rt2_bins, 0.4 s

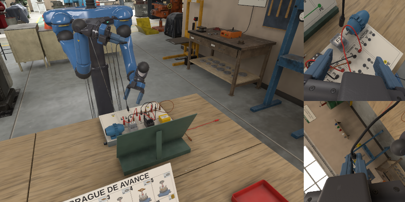R 619 57 594, 36 86 -35, -44 -18 -88, 11. L 605 85 217, 33 -52 -78, -85 -53 0, 94. Base. Camera 1640 -204 846, -79 33 -51, 39 92 -2

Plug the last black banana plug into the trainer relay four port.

0 128 128 128 128 128 128 255 128 128 128 128 128 128 1 128 128 128
